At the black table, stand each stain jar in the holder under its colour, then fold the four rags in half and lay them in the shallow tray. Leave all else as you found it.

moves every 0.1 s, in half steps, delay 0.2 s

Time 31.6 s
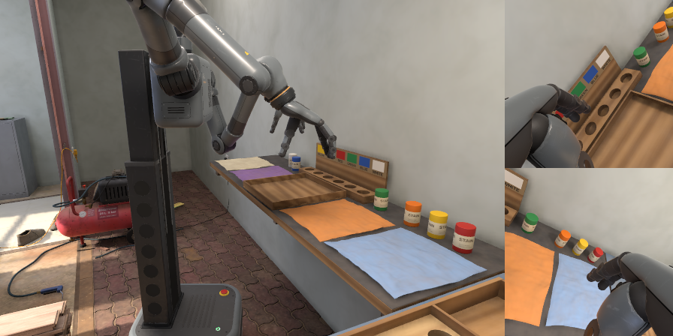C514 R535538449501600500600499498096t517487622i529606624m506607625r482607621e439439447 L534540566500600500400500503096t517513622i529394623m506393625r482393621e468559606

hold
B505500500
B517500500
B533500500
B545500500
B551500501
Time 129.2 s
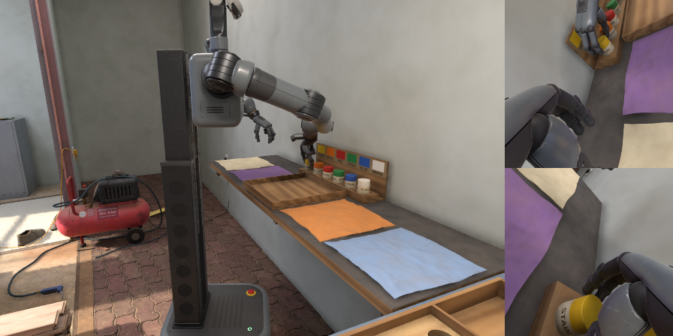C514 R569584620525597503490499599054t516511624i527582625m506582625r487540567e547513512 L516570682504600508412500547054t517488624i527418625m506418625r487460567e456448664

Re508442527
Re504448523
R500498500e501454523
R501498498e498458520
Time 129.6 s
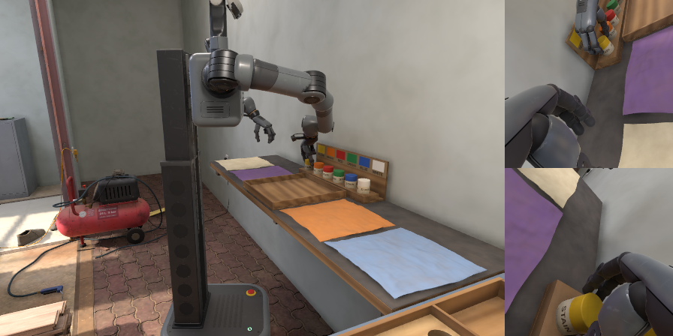C514 R569584620524597503490500599054t516511624i527582625m506582625r487540567e550499517 L516570682504600508412500547054t517488624i527418625m506418625r487460567e456447664

Re497466521
Re496468520
R500500500
Re496480511
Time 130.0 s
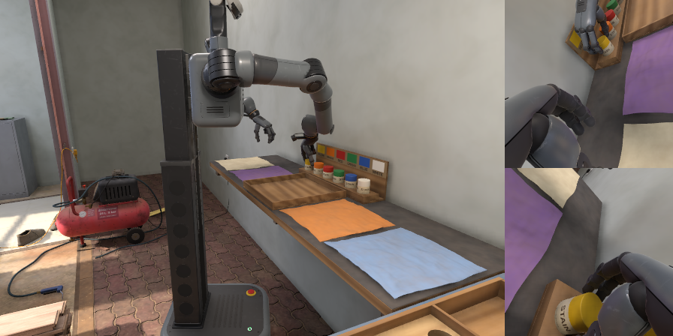C514 R569584620524597503490500599054t516511624i527582625m506582625r487540567e549490522 L516570682504600508412500547054t517488624i527418625m506418625r487460567e456447664

hold
R501500498e497482510
Re498484508
hold
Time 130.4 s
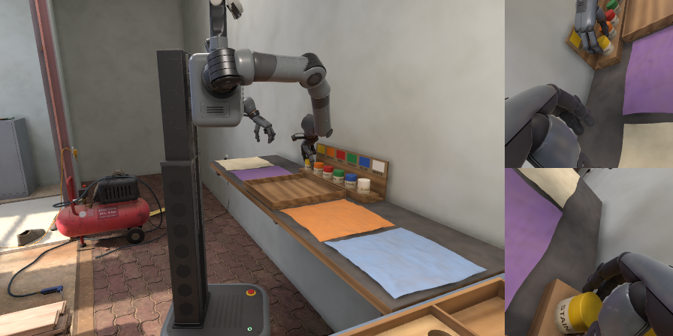C514 R569584620524597503489500599054t516511624i527582625m506582625r487540567e548484526 L516570682504600508412500547054t517488624i527418625m506418625r487460567e456447664

hold
R500484500e497476501 L504498497
R498470499500502500500 L507498495
R496458495499506497500 L511498492
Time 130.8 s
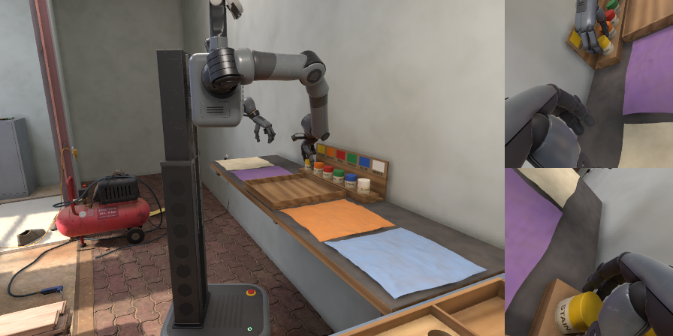C514 R569584620524597503489500599054t516511624i527582625m506582625r487540567e548483526 L516570682504600508412500547054t517488624i527418625m506418625r487460567e456448664

R493446496501510498500 L516498488
R492450489500518500500 L519498486
R493460480500528500500 L522496485
R492468473499532497500 L522496485
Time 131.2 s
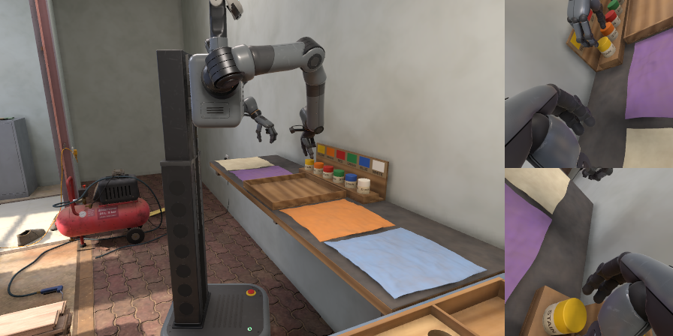C514 R568574619525597501495500600054t516511624i527582625m506582625r487540567e547473526 L519569680504600508412500547054t517488624i527418625m506418625r487460567e457448664

R494474469499532497500 L523496483
R497482473500532500500 L523496483
R499488477502532501500 L522496485
R501492478503532504500e494480499 L522496485
